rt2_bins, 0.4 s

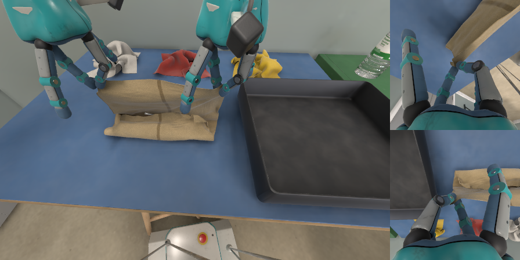R 353 -86 127, -1 0 -100, 85 53 0, 0, tips 0 -6 124, 75 0 122, 0 4 127, -75 0 122. L 406 136 123, 0 0 -100, -26 -96 0, 0, tips 0 13 122, 85 0 118, 0 0 124, -75 0 122. Base. Head -9 52. Camera 151 -11 278, 61 -9 -79, -15 -99 0

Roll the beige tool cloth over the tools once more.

0 123 129 126 126 128 130 255 128 128 128 128 128 128 128 128 128 128 128 128 123 129 127 128 128 128 255 128 128 128 128 128 128 128 128 128 128 128 128 128 128 128 128 128
